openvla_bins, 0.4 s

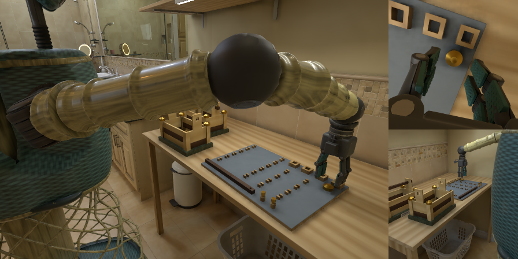R 458 154 733, 2 93 36, 55 29 -78, 52. Base. Camera 491, -3 -93 -36

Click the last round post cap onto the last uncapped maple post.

129 132 129 128 128 128 119 128 128 128
